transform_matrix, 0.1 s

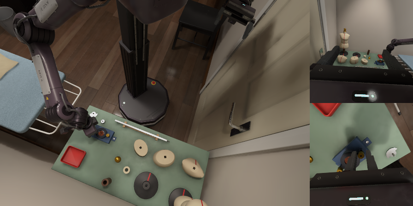R 188 -496 63, 0 1 -100, -99 10 0, 23. L 326 149 484, 40 -91 -7, -91 -41 10, 110. Base. Camera 500 -417 886, -26 31 -92, 63 77 8
right matrix: -0.103 -0.995 -0.002 0.188 -0.995 0.103 0.005 -0.496 -0.005 0.003 -1.000 0.063; gripper: 0.023
left matrix: 0.118 -0.909 0.400 0.326 -0.026 -0.406 -0.914 0.149 0.993 0.097 -0.072 0.484; gripper: 0.110
base: 0.000 0.000 0.000

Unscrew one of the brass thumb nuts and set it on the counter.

right matrix: -0.543 -0.840 -0.007 0.189 -0.840 0.543 0.001 -0.496 0.003 0.006 -1.000 0.062
left matrix: 0.118 -0.909 0.400 0.325 -0.025 -0.406 -0.914 0.149 0.993 0.097 -0.071 0.483
